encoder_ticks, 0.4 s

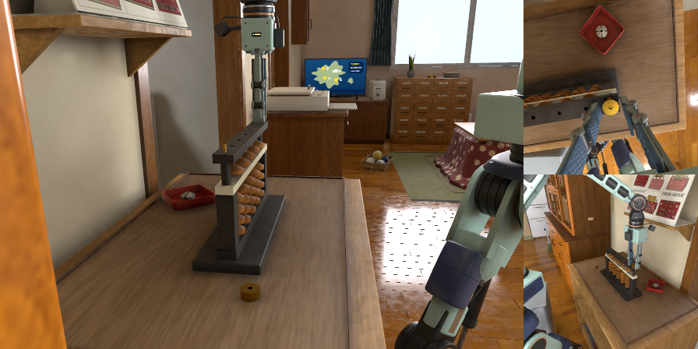R joints 32 38 -28 92 21 55 150, 362 -424 220, 1 -1 -100, -60 -80 0, 37. Torso joints 371. Base. Camera 846 346 339, -51 -81 -27, -84 54 -2
2414,2480,1727,3090,2287,2675,3753,37,371,0,0,2048

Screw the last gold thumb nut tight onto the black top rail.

2410,2471,1722,3086,2282,2688,3756,37,371,0,0,2048
